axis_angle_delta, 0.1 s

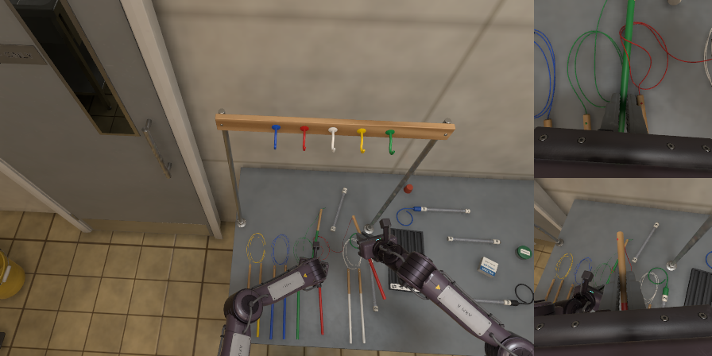R 590 -208 355, 59 22 -78, 25 -97 -9, 9. L 591 -80 25, 40 -10 -91, -25 -97 0, 9. Base. Camera 215 118 1533, 45 -2 -89, -3 -100 0

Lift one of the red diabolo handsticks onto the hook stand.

right position: 0.0 0.0 0.0; gripper: 0.0
left position: 0.0 0.0 0.1; rotation: -0.11 0.68 -0.73 0.3; gripper: 0.0
base: 0.0 0.0 0.0
